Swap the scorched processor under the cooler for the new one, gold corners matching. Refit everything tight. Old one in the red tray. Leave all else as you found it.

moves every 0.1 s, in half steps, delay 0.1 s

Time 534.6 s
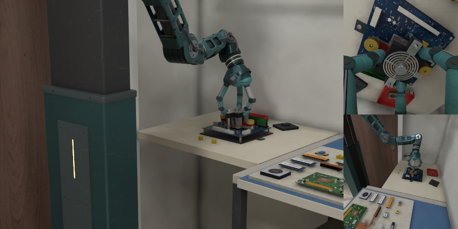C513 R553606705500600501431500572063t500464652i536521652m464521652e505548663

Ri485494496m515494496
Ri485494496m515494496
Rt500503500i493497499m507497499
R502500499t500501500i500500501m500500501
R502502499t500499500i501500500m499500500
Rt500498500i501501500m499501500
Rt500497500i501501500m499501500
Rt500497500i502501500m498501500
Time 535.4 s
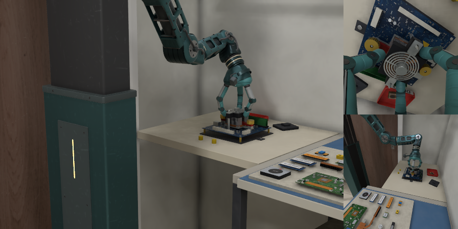C513 R554606705500600501431500572066t500462652i538522653m462522652e505548663

R498492501t500491500i507504500m494504500
R498476501t500491501i506503500
R500468500i503502500m497502500
R500468500t500497500
R500476500
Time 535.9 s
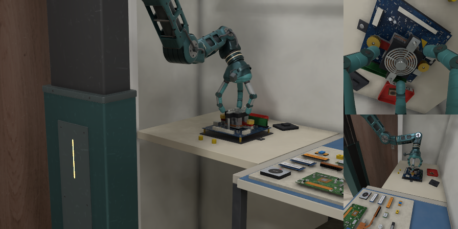C513 R553602705500600501431500572081t500452653i543525653m457525652e505548663

R500488500
hold
hold
R499476496t500503500i498499500m502499500
R493454492502498499500t500508500i493496500m507496500
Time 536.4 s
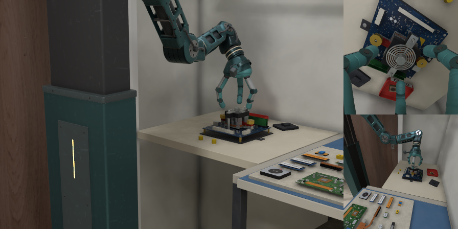C513 R553599705500600501431500572082t500451652i543525653m457525652e505548663

R482462479513496487500t500512500i490494500m510494500
R474484467525494474500t500512500i489494500m510494500
R474500467540494461500t500512500i489494500m510494500
R478510472548496454500t500512500i489494500m511494500
R477520470550496449500t500510500i489494500m510494500
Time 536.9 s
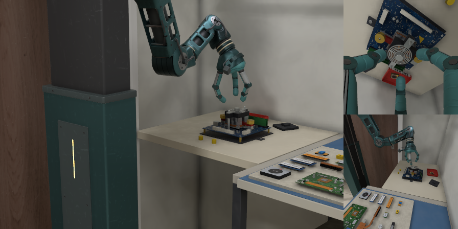C513 R550592700517597519428499570054t500466652i531518653m468518653e494557648

R471530465547496452500t500505500i495497500m505497500
R458546451526492470500t500503500i496497499m505497500
R450560439499490490500t500503499i496498498m504498499
R462552450474492515500t500506498i491495497m508495497
R476538468455494536500t500501500i498499500m502499500
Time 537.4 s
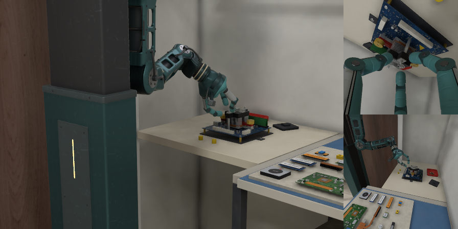C513 R541602689543578546424503565031t500477652i521512652m479512652e474562614

R486526484447496548500t500498501i502501501m499501501
R490520489447496550500
R487522486455496543500
R481532477466496531500
R481540477482496517500
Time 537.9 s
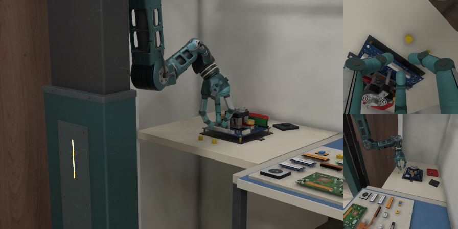C513 R535610682507599508420501560029t500477652i520512652m480511652e483562631

R486538484
R492524490
R499508498500498500500
hold
hold
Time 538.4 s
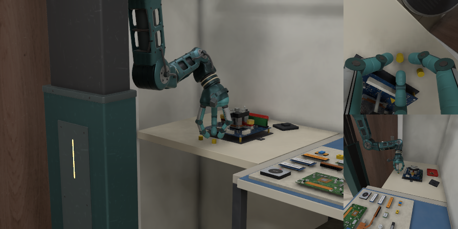C513 R532618677500600500419500558030t500477652i520512652m480512652e483562631

hold
R500500500
R500506500
R502514499
R502520499499500498500
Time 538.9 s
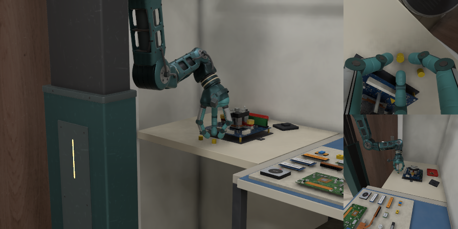C513 R532618677500600500419500558030t500477652i520512652m480512652e483562631

R502522499
R499516498
hold
R500502500
hold
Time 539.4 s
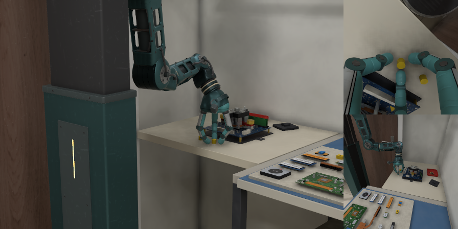C513 R532623677500600500419500558030t500477652i520512652m480512652e483562631

R500500500
Rt500505500i496498500m504498500
hold
Rt500505500i496498500m504498500
Rt500505500i496498500m504498500
Rt500505500i496498500m504498500
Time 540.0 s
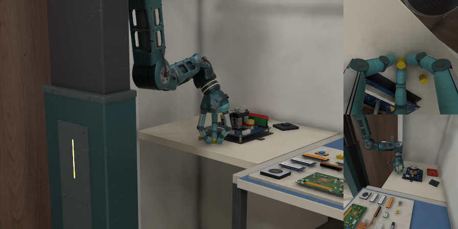C513 R532623677500600500419500558020t500482652i517510652m484509652e483562631

Rt500505500i496498500m504498500
Rt500505500i496498500m504498500
Rt500501500i496498500m504497500
Rt500503498i495497497m505497497
Rt500507496i490494494m510494494
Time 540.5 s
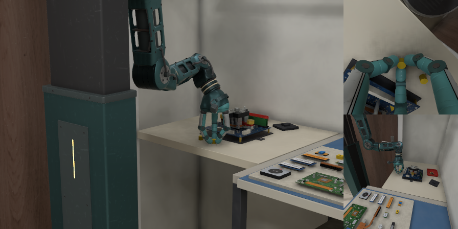C513 R532622677500600500419500558012t500487653i513508653m487507653e483562631

R500502500t500511494i487492491m513492491
hold
Ri488493493m512493493
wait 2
R500484500
R500466500
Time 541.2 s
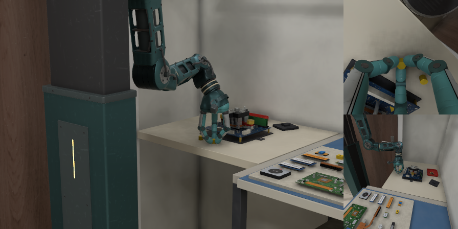C513 R532623677500600500419500558009t500488652i512507652m489507652e483562631

R503446501
R507430508
R526420531
R544424555
R561442572
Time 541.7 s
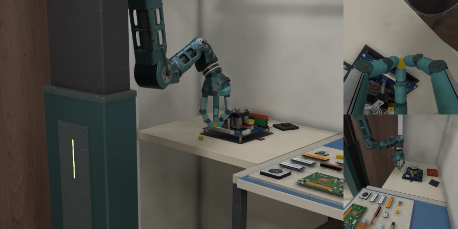C513 R534607680501600500419500558009t500488652i512507652m489507652e486561635

R570460582
R574470587
R572476585
R566484581
R557494569
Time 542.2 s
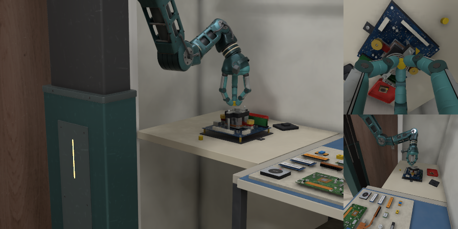C513 R553596702500600499419500558009t500488652i512507652m489507652e502551659

R538510544
R518522521503500501500
R504518507
hold
hold
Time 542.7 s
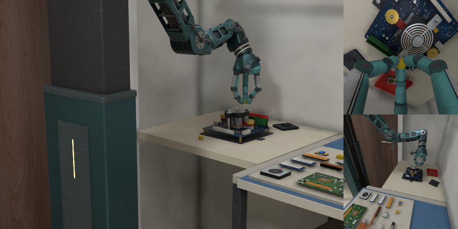C513 R562598713499600500419499558009t500488652i512507652m489507652e510542669

hold
R500504500
R500508500
R499510498i488492493
R499510498
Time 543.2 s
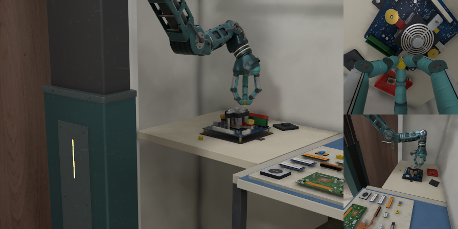C513 R562599713499600500419499558009t500488652i512507652m489507652e510542669

R500512500
R500512500
R500508500
Ri488492493
Ri488492493
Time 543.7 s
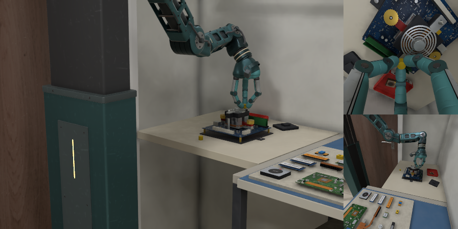C513 R561602713499600501419499558009t500488652i512507652m489507652e510542668

Ri488492493
Rt500507496i491494495m509495495
Rt500502499i497498499m503498499
R500502500t500499500i501500500m499500500
Rt500499500i501501500
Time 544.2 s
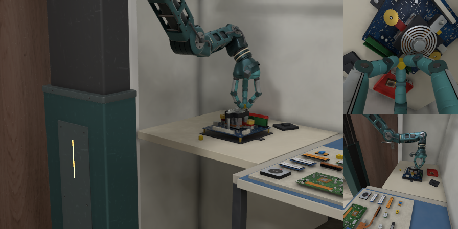C513 R561602713499600501419499558010t500488652i512507652m488507652e510542668

R500498500t500498500i501501500m499501500
R498482501t500498500i502501500m498501500
R500468500t500498500
R500476500t500498500m498501500
Rt500498500
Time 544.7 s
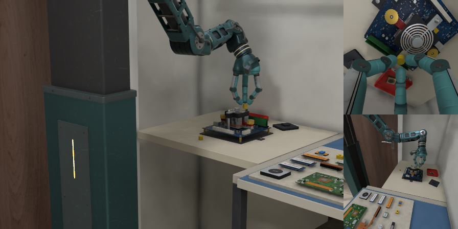C513 R561598713499600501419499558016t500484652i515509652m486508652e510542668

Rt500498500
Rm499501500
Rt500502500i498499500m502499500
Rt500504500i496498500m504498500
hold
Rt500504500i496498500m504498500
Rt500504500i496498500m504498500
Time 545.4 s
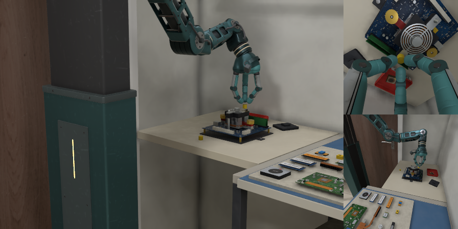C513 R561597713499600500419499558012t500485652i513507652m487507652e510542669

Rt500504500i496498500m504498500
Rt500504500i496498500m504497500
Rt500504500i496498500m504497500
Rt500504500i496497500m505497500
Ri498499499m502499499
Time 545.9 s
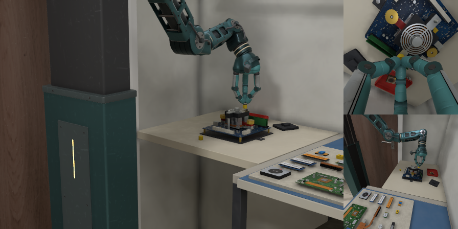C513 R561597713499600500419499558001t500491652i508505653m492504653e510542669

Rt500504498i494497497m506496497
R500508500499500498500t500505497i494496496m507496496
R498516501t500504498
R498520501
R499524498498500501500
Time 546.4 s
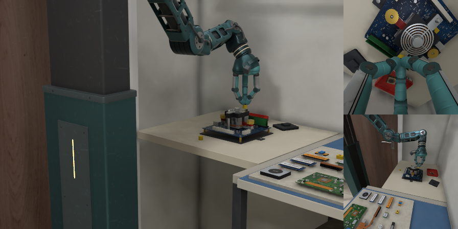C513 R561598713501600501419500558000t500492653i507504652m494503653e510542669

R499530498
R499534498i495497498m505497498
R499534498m504497498
R499532498i495497498
R499522498i496497498
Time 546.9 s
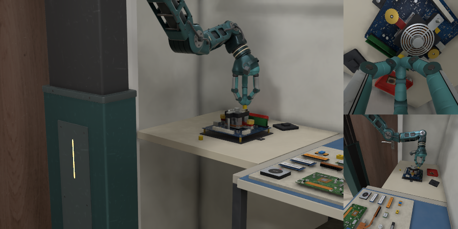C513 R561599713501600501419501558000t500492653i507504652m494503652e510541669

R499508498t500503498m504498498
R499496498
R499486498
R499484498
R497488499
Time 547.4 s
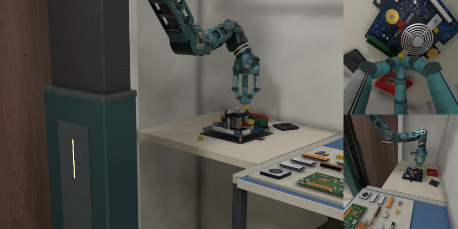C513 R561597713500600500419500558000t500492652i507504652m493504652e510542669

R500494500
hold
hold
hold
R482494489500496500500i496498498m504498498
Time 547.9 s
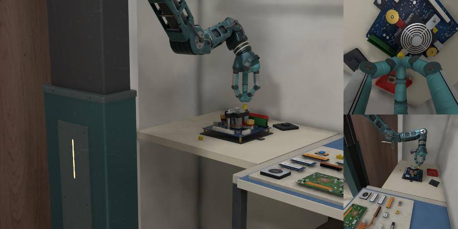C513 R561596713500600499419500558000t500492652i507504652m493504652e510542669

R460488476500492500500t500498499i500500499m499500499
R435498459500484500500t500490500i509505500m491505500
R419510448500478500500t500485500i514508500m486508500
R407520443501476502500t500487501
R404526442501476502500
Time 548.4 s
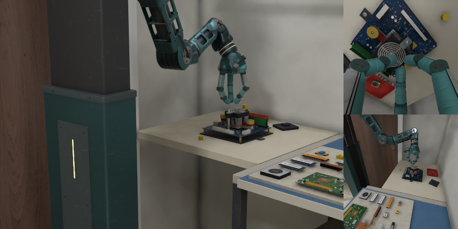C513 R546596703501600500412501547021t500480652i516509652m484509652e500552658

R406536441500478500500t500498500
R414544445500478500500
R430560456499482503500
R451574468499488503500
R473568484501494502500i499499500m501500500
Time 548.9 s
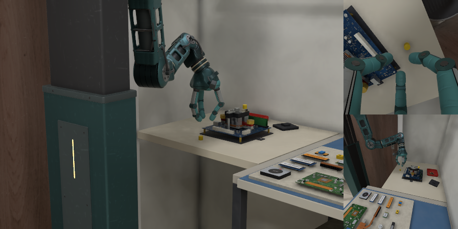C513 R524609689500600500404500529031t500476652i521512652m479512652e484561635

R492550494
R500526500
hold
hold
hold
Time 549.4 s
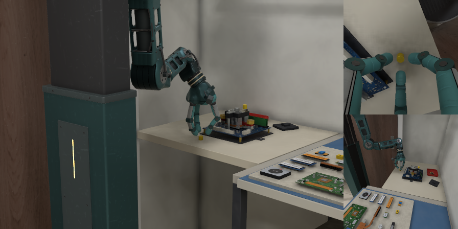C513 R522618688499600500404499527030t500476652i520512652m480512652e481562631

hold
R500510500499498498500
R502520499
R502522499
R500520500
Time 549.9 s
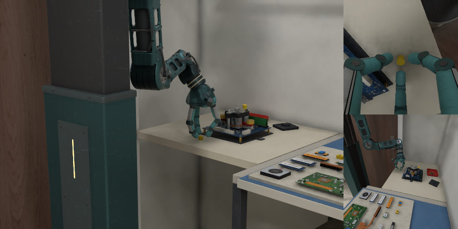C513 R522620688500600500404500527030t500476652i520512652m480512652e481562631

hold
R500504500
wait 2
Rt500502500i498499500m502499500
Rt500504500i496498500m504498500
Rt500504500
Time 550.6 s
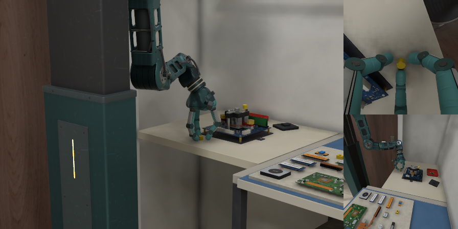C513 R522623688500600500404500527028t500477652i519511652m481511652e481562631

Rt500504500i496498500m504498500
Rt500504500i496498500m504498500
Rt500504500i496498500m504498500
Rt500504500i496498500m504498500
Rt500504500i496498500m504498500
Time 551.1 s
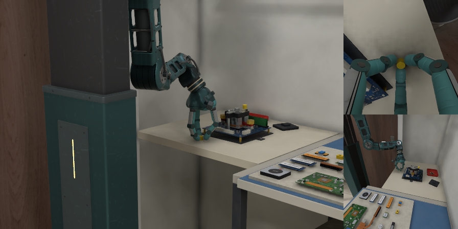C513 R522623688500600500404500527015t500484652i513508652m486508652e481562631

Rt500505500i496498500m504498500
Rt500502499i497498498m503498498
Rt500506497i492495495m509495495
Rt500509494i487492491m513492491
Rt500510494
Ri488493493
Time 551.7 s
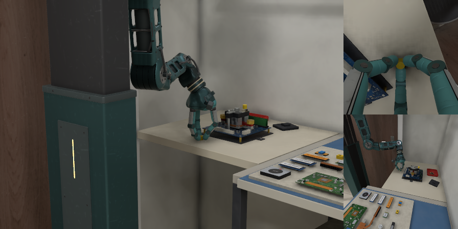C513 R522623688500600500404500527010t500486652i511506652m488507652e481562631

Rm512493493
hold
hold
R500484500
R505466502
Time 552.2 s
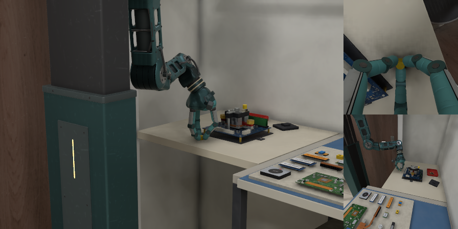C513 R522622688500600500404500527009t500486652i511506651m489506651e481562631

R522448509500506500500
R542436517500510500500
R562426527500512500500
R576422531498516501500
R579426532498518501500
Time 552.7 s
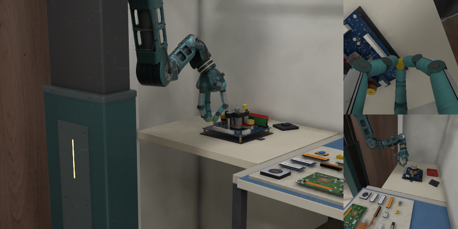C513 R530608691500600500405500532009t500486652i511506651m489506651e485561638

R569442529500516500500
R547476520500510500500
R524506509500504500500
R509512501
R503504501
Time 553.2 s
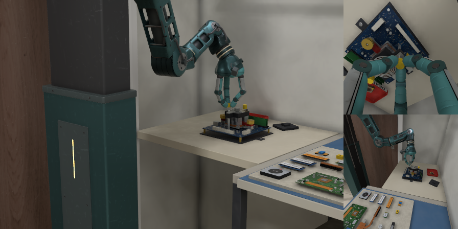C513 R546598698499600500410499543009t500486652i511506651m489506651e496556651

hold
hold
R500504500
R500508500
R500510500
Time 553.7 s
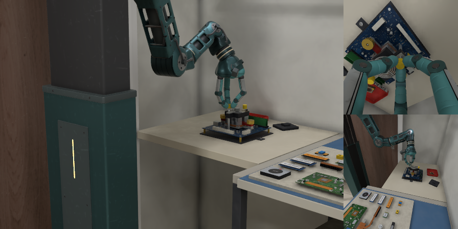C513 R546599698500600500410500543009t500486652i511506651m489506651e496556651

R500512500
R500514500
R500512500
R500508500
hold
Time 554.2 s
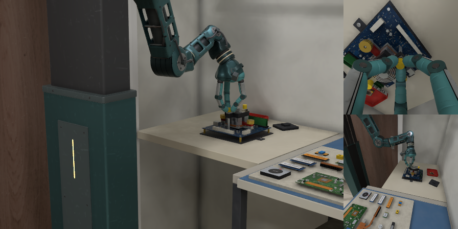C513 R546601698500600500410500543009t500486652i511506651m489506651e496556651

hold
hold
Rt500505498i494496497m506496497
R500502500t500501500i499500500m501500500
Rt500499500i501500500m499500500
R500498500t500498500i501501500m499501500
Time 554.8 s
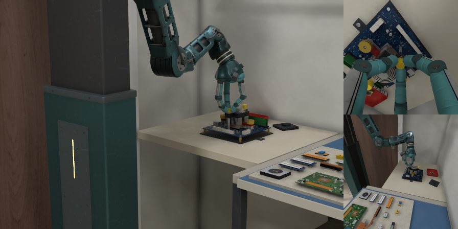C513 R546602698500600500410500543011t500486652i512507652m488507652e496556650

R500484500t500498499i502501499m498501499
R500470500
R500476500t500499500
R500490500i502501501m498501501
Rt500499501i502501501
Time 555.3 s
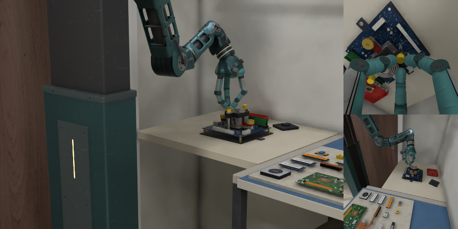C513 R546598698500600500410500543016t500483651i514508651m486508651e496556651

Rt500499501
R500500500t500501501i499499501m501499501
Rt500505500i497498500m504498500
Ri496498500
Rt500506500i495497500m505497500
Rt500505500m504498500
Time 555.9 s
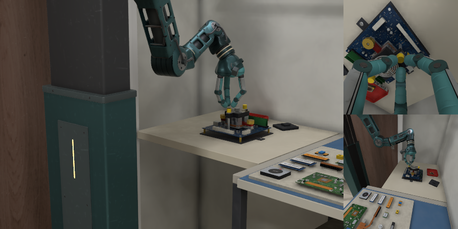C513 R546597698500600500410500543012t500486652i513507652m487507652e496555651

Rt500505500i496497500m504498500
Rt500505500i495497500m505497500
Rt500505500i495497500
Rt500501499i498499499m501499499
R500508500t500505497i494496496m506496496
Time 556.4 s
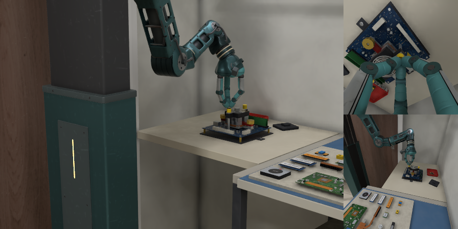C513 R546597698500600500410500543000t500492653i508504654m492504653e496555651

R502514499t500506497i493496496
R501518497
R501522497t500512494i487492492m514492492
R502528499t500525484i471483476m530483476
R502534499t500536471i459476456m541476455
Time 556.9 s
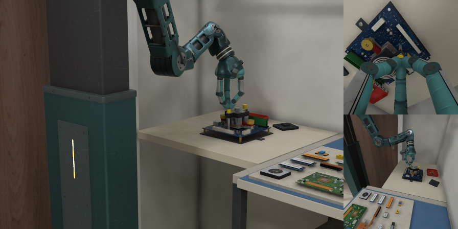C513 R546599698500600501410500543000t500493653i507504652m493504653e496555651

Rt500538469i459476454m543475452
R499530498
R499518498
R499506498
R501494497
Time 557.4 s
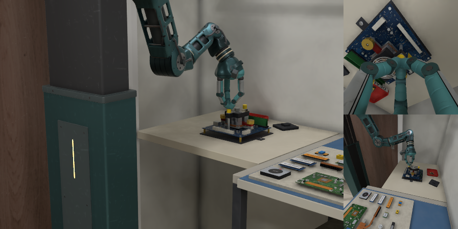C513 R546599698501600501410500543000t500493652i504502651m493504652e496556651

R501484497
R499480496
R497484497
hold
hold
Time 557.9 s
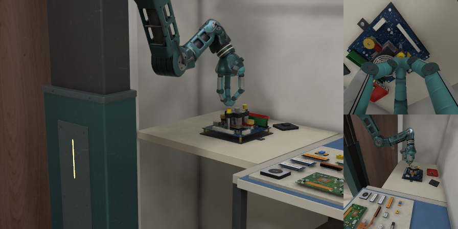C513 R546596698500600500410500543000t500494652i504503651m495503652e496555651

hold
hold
R499484498t500536471i461477456m540477454
R499464496503500497500t500514490i478487482m523487480
R493446492509494489500t500467507i521512507m480511506
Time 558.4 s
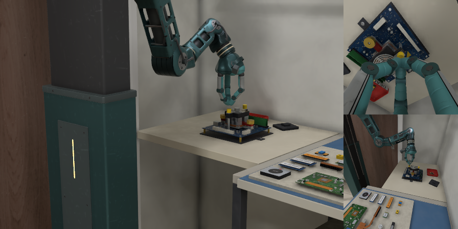C513 R546595698500600500410500543000t500494652i504503651m494503652e496555652

R485436486516486480500t500428502i566538503m438536503
R481432481523482473500t500433503m436537502
R478434478524482471500t500452493i549529494m451529494
R481448481519486476500
R488466489513490483500
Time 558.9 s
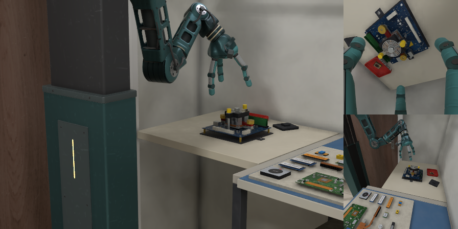C513 R543578694518597517406512533136t500423656i566538656m434538656e489559642

R496484495506494492500
Rt500501500i500500499m499500499
hold
Rm501500500
hold
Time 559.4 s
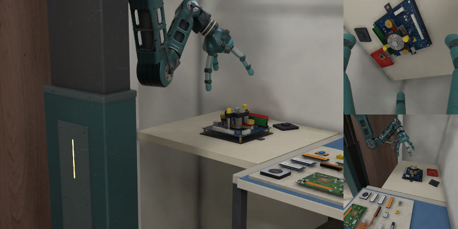C513 R541573693524594524406517529148t500415653i573542653m426542653e486561637

hold
hold
hold
hold
hold
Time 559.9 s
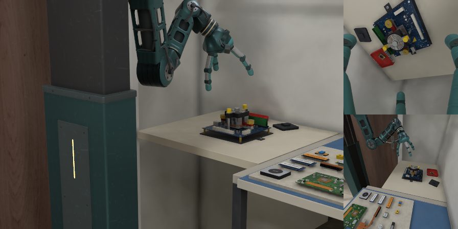C513 R541573693524594524406517529148t500415653i573542652m427542653e486561637

hold
hold
hold
hold
hold
